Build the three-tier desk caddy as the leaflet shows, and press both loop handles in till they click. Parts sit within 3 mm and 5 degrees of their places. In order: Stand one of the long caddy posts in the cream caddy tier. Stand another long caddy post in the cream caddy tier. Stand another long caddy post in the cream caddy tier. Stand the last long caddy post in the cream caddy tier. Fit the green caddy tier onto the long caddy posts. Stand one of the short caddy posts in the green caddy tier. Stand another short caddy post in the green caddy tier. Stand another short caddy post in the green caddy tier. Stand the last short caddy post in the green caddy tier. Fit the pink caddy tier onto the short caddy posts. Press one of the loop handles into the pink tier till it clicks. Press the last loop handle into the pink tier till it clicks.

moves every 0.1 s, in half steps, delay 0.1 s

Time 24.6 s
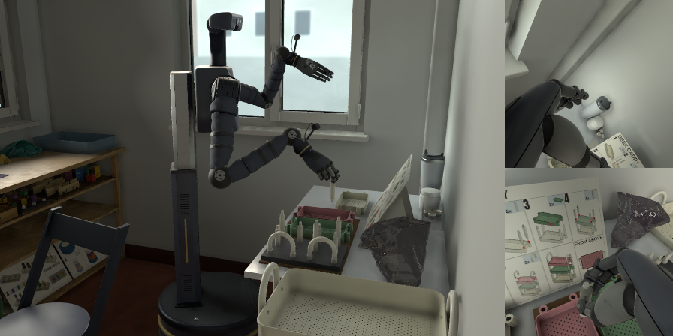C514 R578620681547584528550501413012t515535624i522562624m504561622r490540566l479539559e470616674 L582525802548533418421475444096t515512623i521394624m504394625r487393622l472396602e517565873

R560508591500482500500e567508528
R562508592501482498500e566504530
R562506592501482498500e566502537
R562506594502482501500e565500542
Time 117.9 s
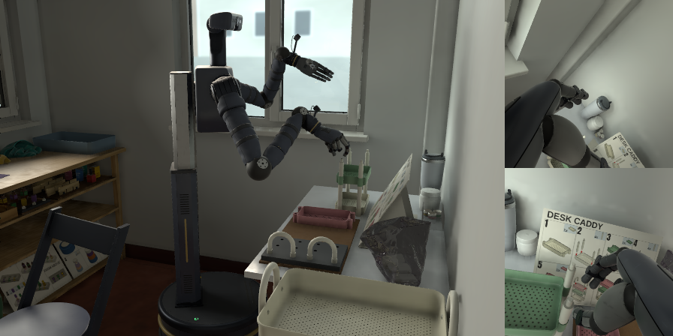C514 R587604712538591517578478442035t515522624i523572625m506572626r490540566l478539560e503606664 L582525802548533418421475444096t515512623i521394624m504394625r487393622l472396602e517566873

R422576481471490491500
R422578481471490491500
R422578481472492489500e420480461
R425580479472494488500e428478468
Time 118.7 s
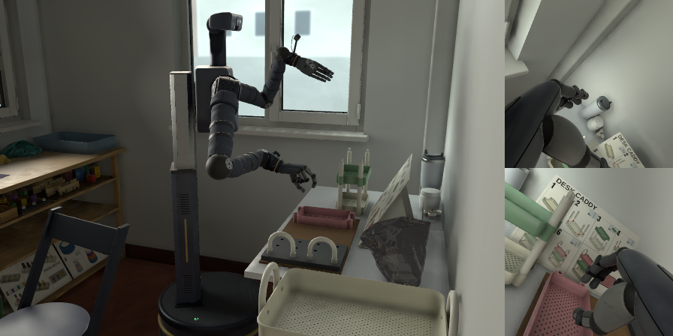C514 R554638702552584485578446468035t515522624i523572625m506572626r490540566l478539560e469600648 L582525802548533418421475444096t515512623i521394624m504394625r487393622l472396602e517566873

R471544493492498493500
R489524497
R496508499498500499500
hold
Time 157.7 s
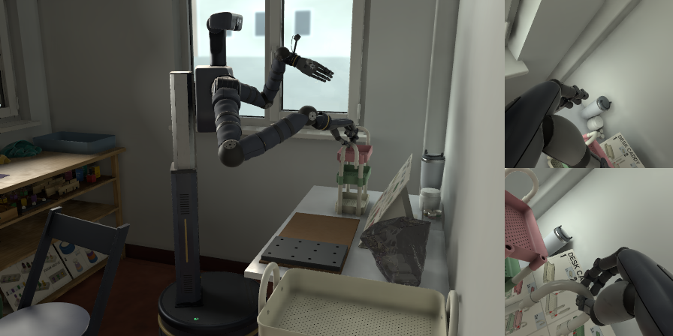C514 R592586684553584507570451552008t518538623i523562624m504560622r490540566l479539560e482586636 L582525802548533418421475444096t515512623i521394624m504394625r487393622l472396602e517566873

R492478567505460497500
R500478563505460497500
R511478555505460497500
R522480546505460497500
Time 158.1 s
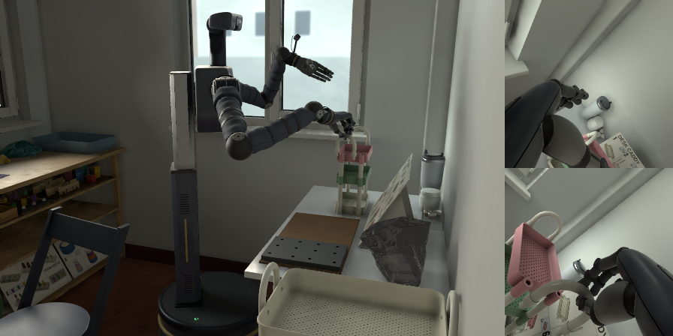C514 R592581698550583525552448568008t518538623i523562624m504560622r490540566l479539560e489579633 L582525802548533418421475444096t515512623i521394624m504394625r487393622l472396602e517566873

R529482542502460499500
R533482541502462499500
R532484539502464499500
R526492531500470500500
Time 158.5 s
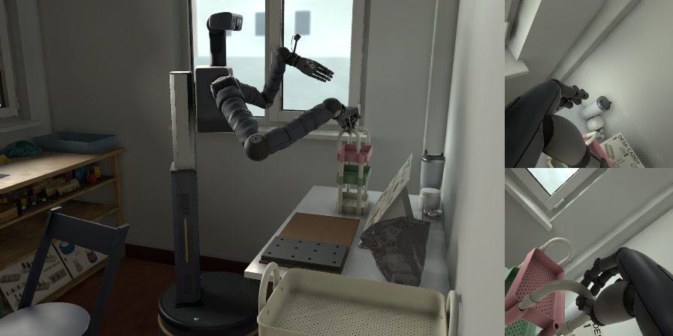C514 R598577708542582540530446579008t518538623i523562624m504560622r490540566l479539560e504581639 L582525802548533418421475444096t515512623i521394624m504394625r487393622l472396602e517566873

R516500522500480500500
R507502511500490500500
R501500502
hold
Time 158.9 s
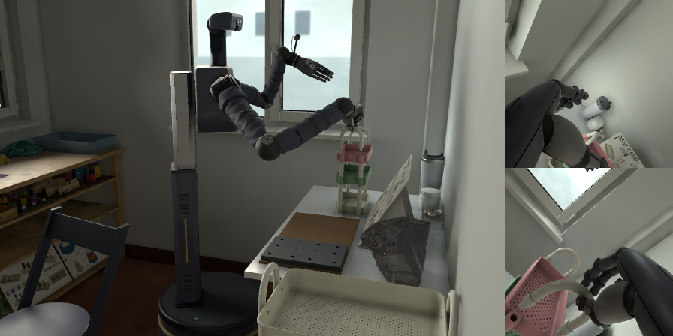C514 R601577712536582545519446582008t518538623i523562624m504560622r490540566l479539560e514582646 L582525802548533418421475444096t515512623i521394624m504394625r487393622l472396602e517566873

hold
R500512500497504497500
R502522501491506495500
R500532500
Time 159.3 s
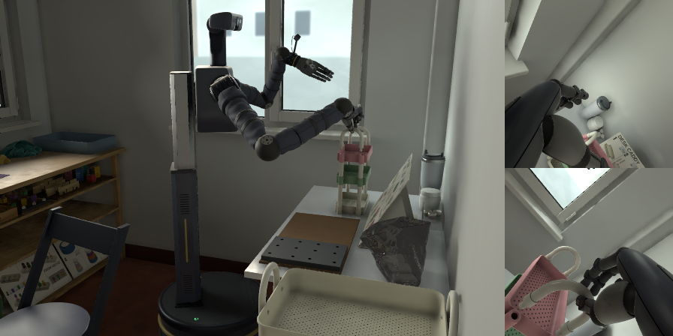C514 R601578712538582543520448583008t518538623i523562624m504560622r490540566l479539560e514583645 L582525802548533418421475444096t515512623i521394624m504394625r487393622l472396602e517566873

R501536498496502499500
R500534500
R500528500498500499500
R500524500
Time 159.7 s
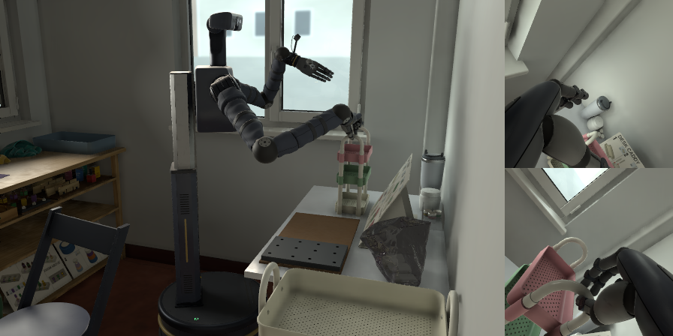C514 R601585712540583540521449584007t518539623i523563624m504560622r490540566l479539560e512585645 L582525802548533418421475444096t515512623i521394624m504394625r487393622l472396602e517566873

R499528502
R502528501
R502524501
R502514501m501489496
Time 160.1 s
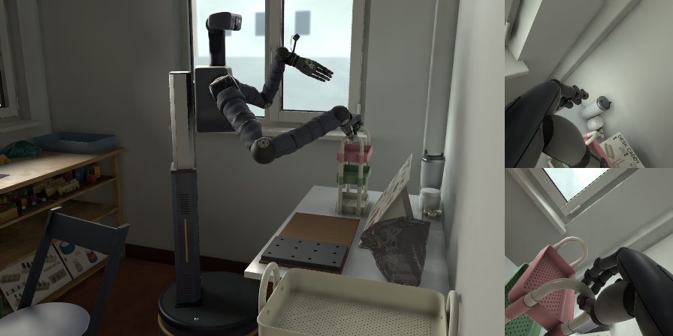C514 R601586712541582540520449584007t518541622i523564624m504562622r490540566l479539560e511586646 L581525802548533418421475444096t515512623i521394624m504394625r487393622l472396602e517566873

R501504502
R501502502
hold
hold
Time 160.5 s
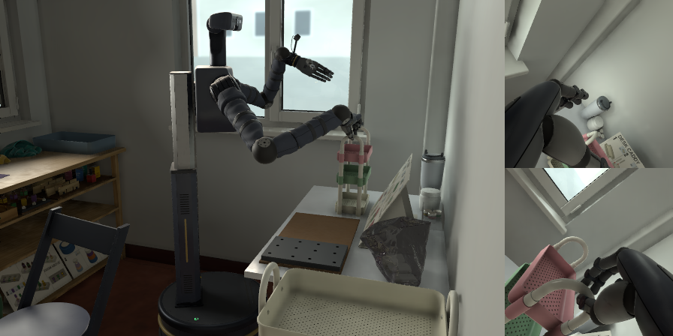C514 R601585712540583540520450584008t518540623i523564624m505561622r490540566l479539560e511585646 L582525802548533418421475444096t515512623i521394624m504394625r487393622l472396602e517566873

hold
Rt501513495i499492498m500494498
R502502501t500501500i500499500m500499500
Rt500499500i500501500m500501500
R499500502t500498500i500503500m500503500
Rt500497499i500504500m500504500
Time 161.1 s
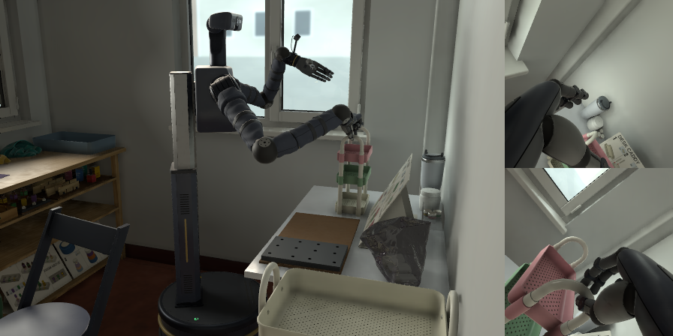C514 R601585712540583539520450584011t519538623i523565624m505562622r490540566l479539560e511585646 L582525802548533418421475444096t515512623i521394624m504394625r487393622l472396602e517566873

R500494500t499489500i500507500m500508501
R497478497t498486501i500506501m501508502
R492458493t497489501i501502501m501504502
R476438491i501499501
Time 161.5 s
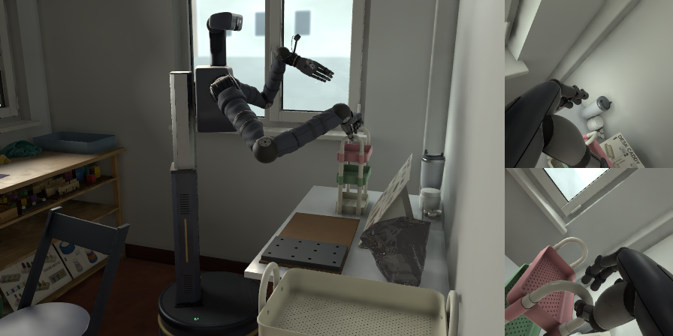C514 R601583712540583539520450584027t517528623i523572625m505570623r490540566l479539560e512584645 L582525802548533418421475444096t515512623i521394624m504394625r487393622l472396602e517566873

R455424489m501499501
R430430491
R407446497m500500501
R398460501
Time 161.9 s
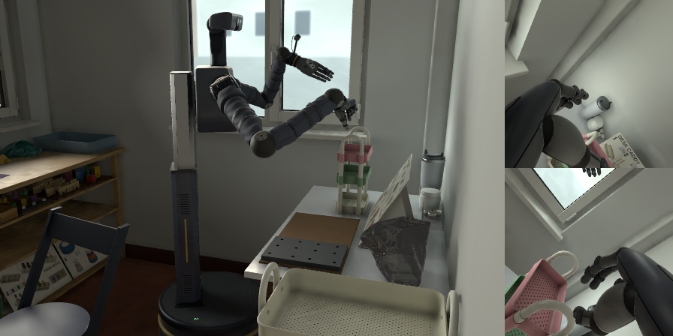C514 R592569710540583539521450584033t515523624i524571626m506571625r490540566l479539560e508578639 L582525802548533418421475444096t515512623i521394624m504394625r487393622l472396602e517566873

R401472502
R422494502
R449510502
R477510499
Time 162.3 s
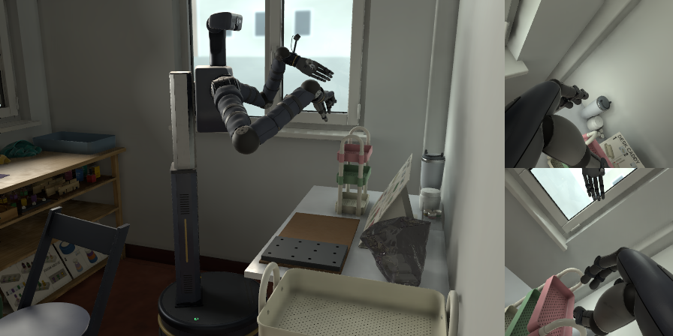C514 R572563710540583539520450584033t515523624i524571626m506571626r490540566l479539560e493573631 L582525802547533418421475444096t515512623i521394624m504394625r487393622l472396602e517566873

hold
hold
hold
hold
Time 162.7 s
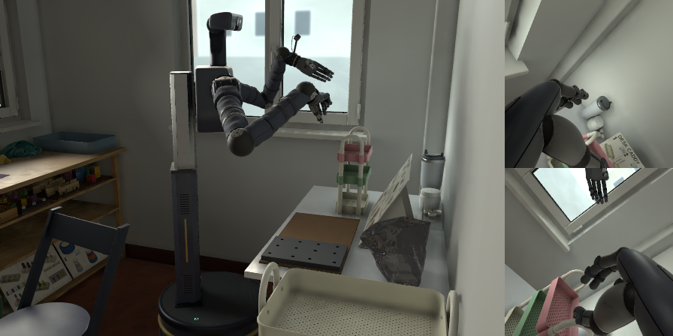C514 R569565710540583539520450584033t515523624i524571626m506571626r490540566l479539560e491575631 L582525802548533418421475444096t515512623i521394624m504394625r487393622l472396602e517566873

hold
hold
hold
hold
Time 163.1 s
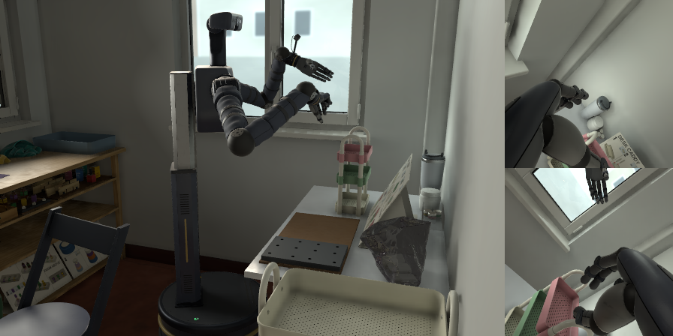C514 R569565710540583539520450584033t515523624i524571626m506571626r490540566l479539560e491575631 L582525802548533418421475444096t515512623i521394624m504394625r487393622l472396602e517566873

hold
hold
hold
hold
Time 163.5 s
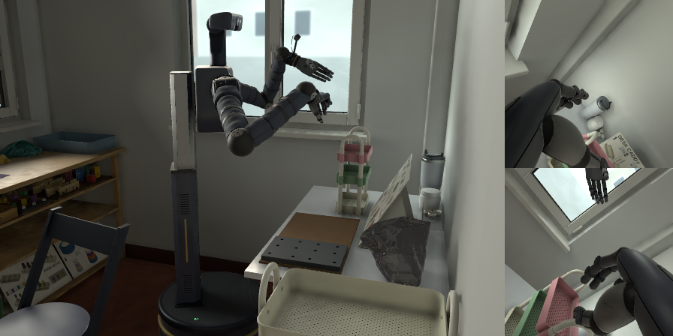C514 R569565710540583539520450584033t515523624i524571626m506571626r490540566l479539560e491575631 L582525802548533418421475444096t515512623i521394624m504394625r487393622l472396602e517566873

done
